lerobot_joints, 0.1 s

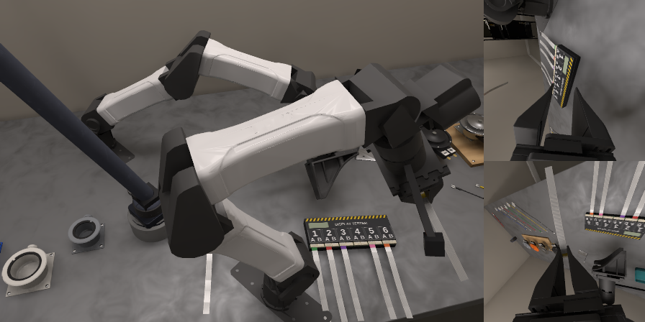R joints -30 -37 114 68 81 -79, 244 -423 218, 56 -14 -81, -62 57 -53, 11. L joints 55 60 46 42 43 28, 269 -239 59, -39 -72 -58, 46 39 -80, 38. Camera -213 -459 675, 51 48 -72, 68 -73 0
{"right_j1.pos": -29.6, "right_j2.pos": -37.1, "right_j3.pos": 114.4, "right_j4.pos": 68.1, "right_j5.pos": 81.1, "right_j6.pos": -78.9, "right_grip.pos": 14, "left_j1.pos": 54.9, "left_j2.pos": 59.8, "left_j3.pos": 46.3, "left_j4.pos": 41.5, "left_j5.pos": 43.0, "left_j6.pos": 28.3, "left_grip.pos": 50}

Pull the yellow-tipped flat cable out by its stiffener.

{"right_j1.pos": -29.2, "right_j2.pos": -37.2, "right_j3.pos": 114.4, "right_j4.pos": 68.1, "right_j5.pos": 81.4, "right_j6.pos": -78.2, "right_grip.pos": 11, "left_j1.pos": 54.9, "left_j2.pos": 59.6, "left_j3.pos": 46.6, "left_j4.pos": 41.5, "left_j5.pos": 43.0, "left_j6.pos": 28.3, "left_grip.pos": 50}
